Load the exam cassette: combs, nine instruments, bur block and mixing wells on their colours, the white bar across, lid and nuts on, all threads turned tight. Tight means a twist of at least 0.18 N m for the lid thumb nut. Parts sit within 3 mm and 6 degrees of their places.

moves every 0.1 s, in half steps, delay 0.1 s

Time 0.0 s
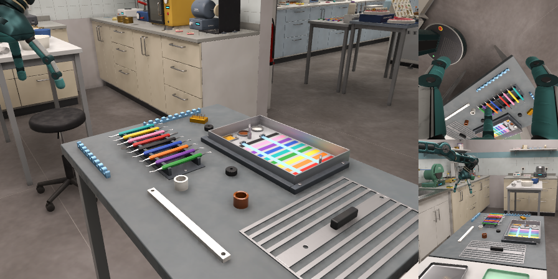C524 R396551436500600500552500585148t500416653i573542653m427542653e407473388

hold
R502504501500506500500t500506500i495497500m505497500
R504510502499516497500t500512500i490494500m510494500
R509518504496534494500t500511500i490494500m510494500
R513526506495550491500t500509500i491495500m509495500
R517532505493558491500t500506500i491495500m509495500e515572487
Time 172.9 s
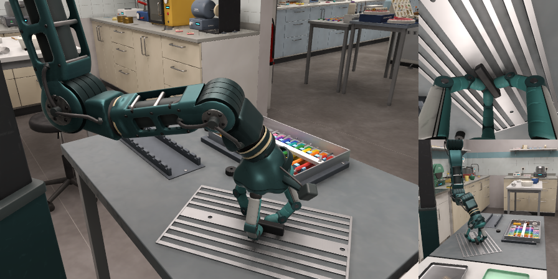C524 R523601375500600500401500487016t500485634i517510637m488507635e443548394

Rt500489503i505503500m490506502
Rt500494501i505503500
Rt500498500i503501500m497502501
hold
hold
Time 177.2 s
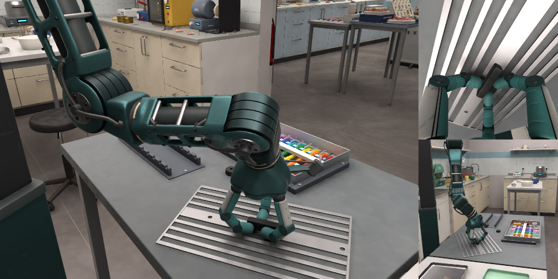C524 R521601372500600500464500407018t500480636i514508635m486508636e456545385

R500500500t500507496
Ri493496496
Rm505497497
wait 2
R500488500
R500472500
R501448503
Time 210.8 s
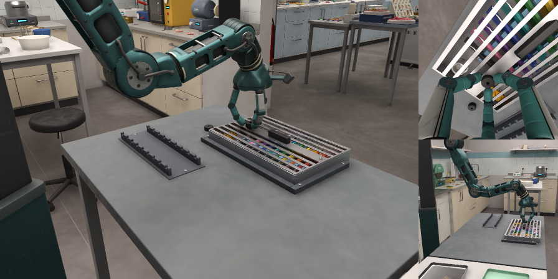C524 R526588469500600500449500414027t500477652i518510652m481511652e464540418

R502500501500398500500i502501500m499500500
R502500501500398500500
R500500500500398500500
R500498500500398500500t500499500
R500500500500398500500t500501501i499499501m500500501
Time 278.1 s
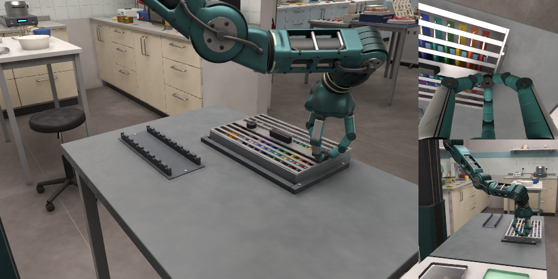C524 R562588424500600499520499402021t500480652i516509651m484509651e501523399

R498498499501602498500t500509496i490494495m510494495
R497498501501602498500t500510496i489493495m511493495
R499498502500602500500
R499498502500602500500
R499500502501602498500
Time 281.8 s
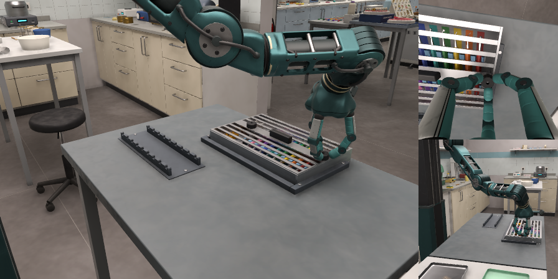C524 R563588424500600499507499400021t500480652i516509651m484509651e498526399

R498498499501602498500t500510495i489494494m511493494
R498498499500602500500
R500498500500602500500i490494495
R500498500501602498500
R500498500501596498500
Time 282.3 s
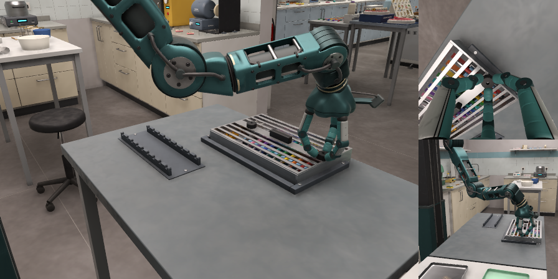C524 R562588424499600500426499433021t500481652i516509651m484509651e485536400

R499498502501562498500
hold
Rt500506498i494496497m507496497
hold
Rt500504499i495497498m505497498
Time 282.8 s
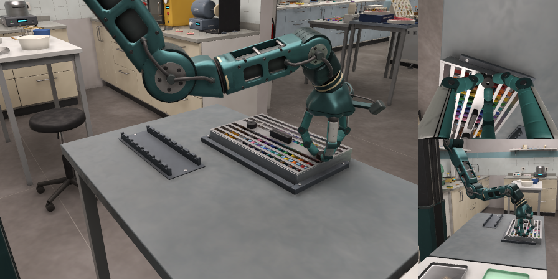C524 R562588424500600500410500456021t500481652i516509651m483510652e482537401

Rt500502499i498499499m502499499
Rt500500499i500500499m500500499
Rt500499500i501500500m499501500
Rt500498500i501501500m499501500
Rt500498500
R500500500
hold
R500500500500494500500
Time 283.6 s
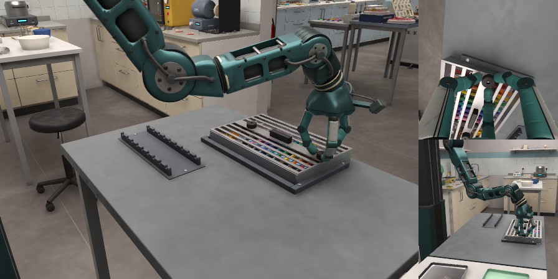C524 R562588424500600500410500455026t500478652i518511652m482511652e482537401

R498500499500462500500
R499500497500428500500
R501500498500408500500m499500500
R502500501500404500500i501501500m499501500
R502500501500404500500t500499500i502501500m498501500
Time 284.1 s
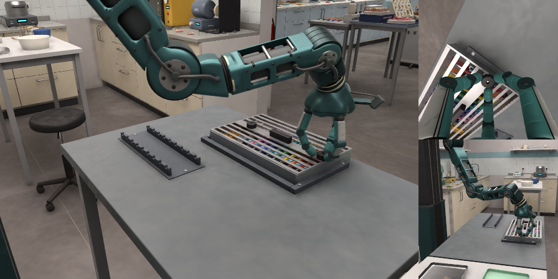C524 R562588424500600500444500417027t500478652i518511652m481511652e488534399

R503500499500404500500
R500498500500404500500i502501501
R500498500500404500500t500499501m499501501
R502500501500404500500
R502500501500410500500t500502500i498499500m501499500
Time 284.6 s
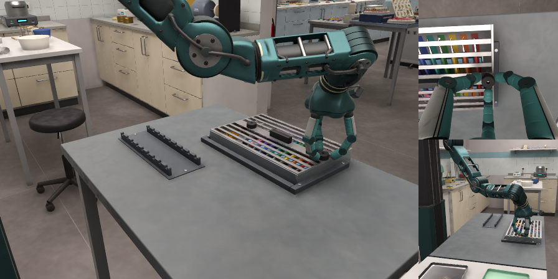C524 R562588424500600500526500403031t500476652i521512653m479512652e503521399

R500500500500444500500t500506500i495497500m504498500
R500502500500478500500m504497500
Rt500501500i495497500m504498500
Rt500499500i495497500m504497500
Rt500507497i494496497m506496497
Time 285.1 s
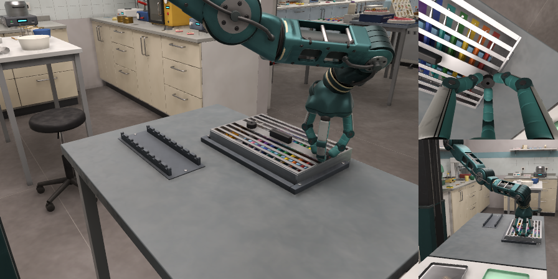C524 R562588424501600500557500418024t500479653i517510653m482510653e509513401

R501502498499506502500t500517493i483490490m516490491
R500502500499534502500t500524487i474485481m526485482
R501502498500564500500t500525487i473484480m527484481
R499500497501582498500
R499500497501586498500t500523488m527484481
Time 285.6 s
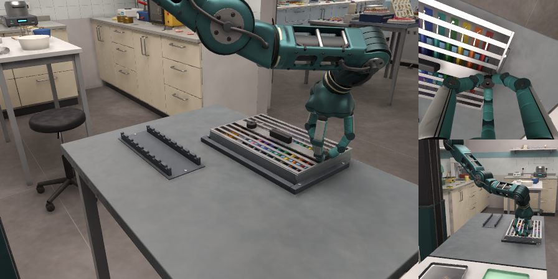C524 R563588424500600500530500405019t500482652i514508652m484509652e502522399

R499500497500586500500
R500500500500582500500
R500500500501574498500
R500498500501560498500
R500498500501536498500
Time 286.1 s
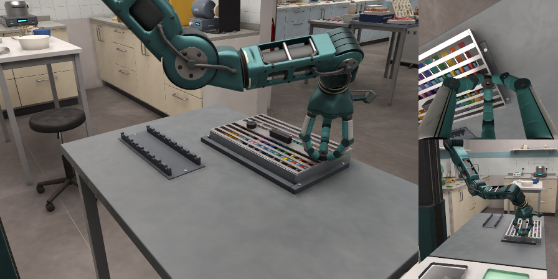C524 R562588424500600500461500408019t500482652i514508652m484509652e490533398

hold
hold
hold
R500500500500502500500
R500500500500506500500m527483480
R500500500500532500500
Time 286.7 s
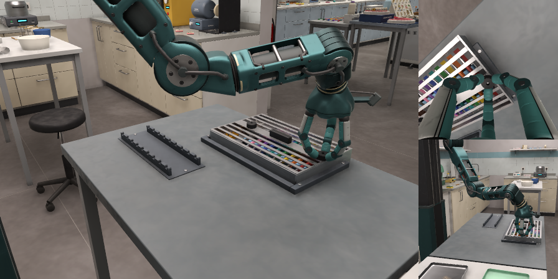C524 R562588424500600500451500413019t500482652i514508652m484509652e488534399

R500500500500556500500
R500498500500544500500
R500498500500518500500
hold
hold
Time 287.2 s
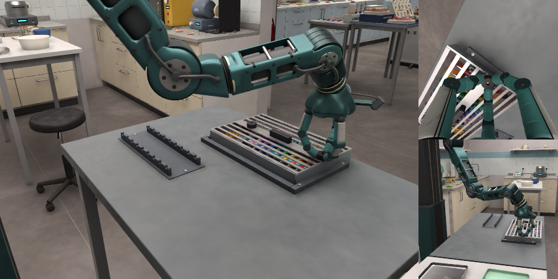C524 R562588424500600500430500429019t500482652i514508652m484509652e485536399

hold
hold
R500498500498502499500
R501498498
hold
hold
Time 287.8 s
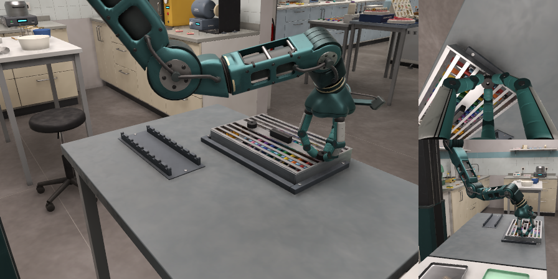C524 R562588424500600500430500429019t500482652i514508652m484509652e485536400

R501498498500542500500
R501498498500574500500
R503498499501560498500
R502498501
hold
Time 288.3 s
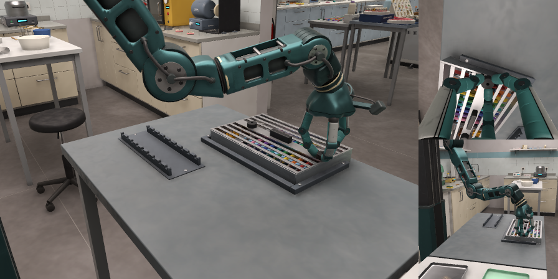C524 R562588424500600500410500457019t500483652i514508652m483510652e482537401

hold
Rt500511495i486492493m515490492
Rt500499500i500500501m501500500
Ri501500500m499500500
Rt500499500i501501500m499500500
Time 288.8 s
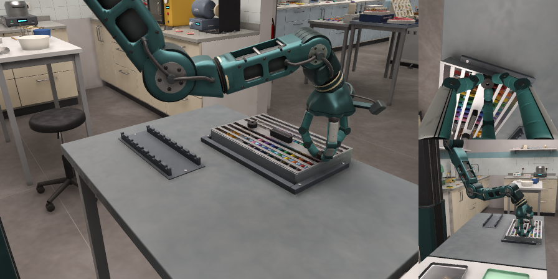C524 R563588424501600500410501457022t500481652i515509653m481511653e482537401

Rt500499499i502501499m499500499
Rt500498499i502501499m499501499
Rt500497499i503502499m498501499
Rt500498500i502501500
R498500499i502501500
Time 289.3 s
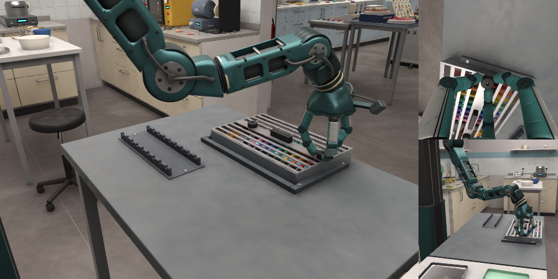C524 R563588424501600500409501458029t500477652i518511651m479512652e482537401

Rt500499501i502501501
Ri502501501
R499498502t500499501i502501501m500500501
R497496501500480500500t500499500
R498498499499442502500
R501498498500414500500
R503500499500404500500
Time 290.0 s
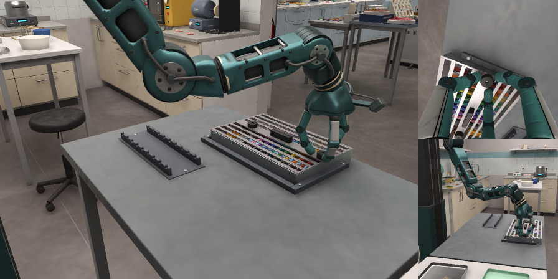C524 R562588424500600499423500436032t500476652i520512652m479512653e485536400

R503500499500404500500
R502500501500402500500
R500498500500402500500
R500498500500402500500
R502500501500404500500
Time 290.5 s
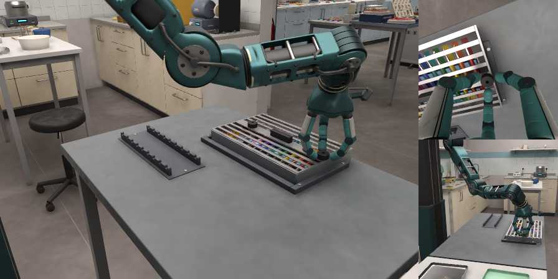C524 R562588424501600499500499400032t500476652i521512652m479512653e498526398

R502500501500404500500
R502500501499424502500t500505500i496498500m505497500
R500502500499460502500t500510500
Rt500505500i496497500m505497500
R498502499500500500500t500498500i495497500m505497500
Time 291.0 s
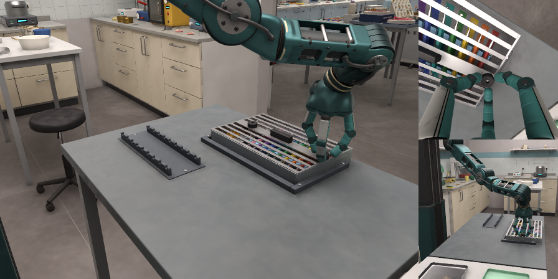C524 R562588424500600500557500418024t500480653i518510653m482510653e509513401

Rt500506497i494496497m506496497
Rt500516493i483490490m516491490
Rt500525488i474485482m525486483
Rt500525487i472483480m527485481
R500500496500514500500
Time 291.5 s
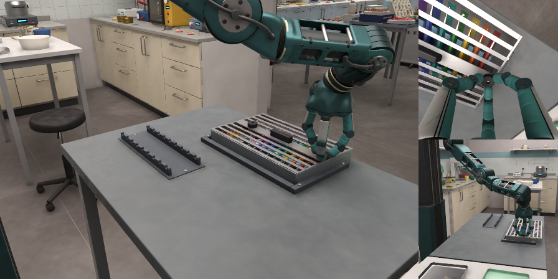C524 R562588424500600500557500418020t500481652i516509652m485509652e509513401

R500500496500536500500
R500500496500552500500
R499500497500558500500
R499500497500560500500
R500500500501562498500
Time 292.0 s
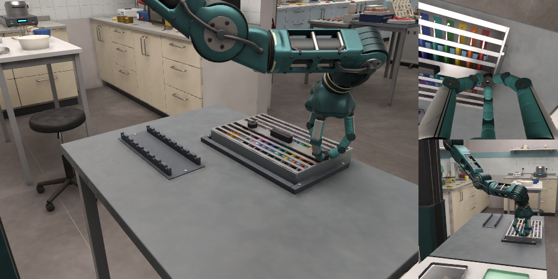C524 R562588424500600500525500403018t500480653i515509652m487508651e501523399

R502500501501548498500i474484482m524486483
R502500501500526500500i475484482
R502500501498510499500i475484482m523486483
Rt500526486i476484482m523485483
Ri476484482m523485483
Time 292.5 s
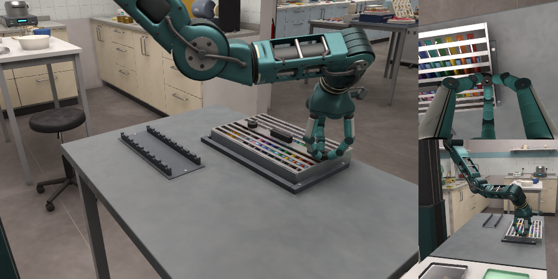C524 R562588424500600500499500400018t500480653i515508651m487508651e497527398

Ri476484483m523485483
R502500501500520500500i476484483m523485483
R502500501500550500500i476483483m523485483
R502500501500556500500i476483483m523485483
R502500501501536498500i477483483m523484483
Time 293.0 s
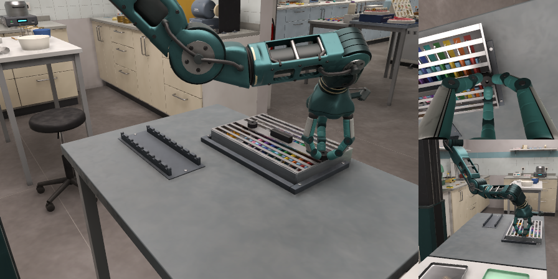C524 R562588424500600500480500402019t500479653i515508651m487508651e493531398

Ri477483483m523484483
R504500500498506499500i475482481m523484483
Ri474481481m523484483
Ri474481481m523484483
Rt500513494i486489492m512491493
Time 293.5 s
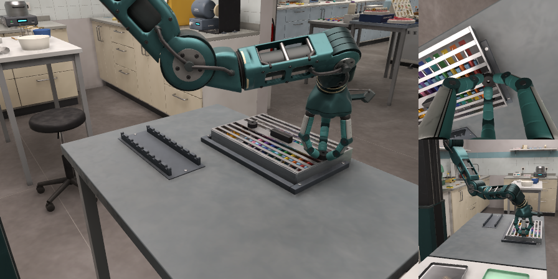C524 R562588424500600500471500404019t500481652i517510652m487508651e491531398

Rt500501500i499500500m501500500
Rt500499500i501500500m499500500
Rt500498500i501501500m499501500
Rt500498499m499501499
Rt500498499i502501500m499501499
Rt500497499i503502500m495503499
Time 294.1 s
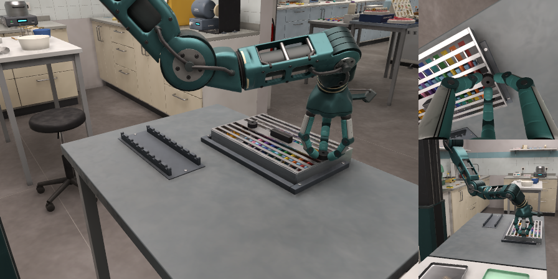C524 R562588424500600500470500405025t500478653i518511652m483510652e491531398

Rt500497500m495503500
Rm495503501
Rt500499500m498501501
hold
R498496499t500501500
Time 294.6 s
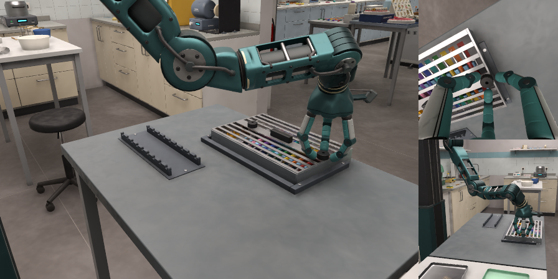C524 R563588424500600500470500405034t500475652i521512652m478513652e492531398

R500490500
R500478500
R498460499
R496440500
R485428495t500494500i505503500m495503500
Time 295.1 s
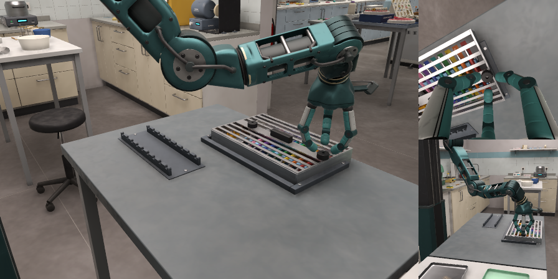C524 R562580424501600500470500405033t500476652i521512652m478513652e492531398

R465426491t500491500i508504500m493504500
R445432485
R432440481
R435454483
R451472487
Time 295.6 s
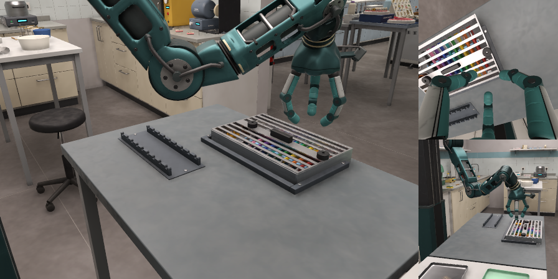C524 R549563420501600500470501405050t500467652i529517652m471517652e485536397

R473486493
hold
hold
hold
hold
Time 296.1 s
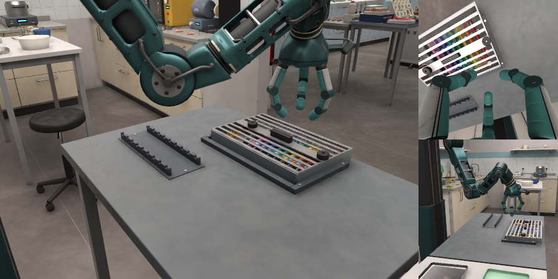C524 R546562419500600500470500405050t500467652i529517652m471517652e483537396

hold
hold
hold
hold
hold
hold
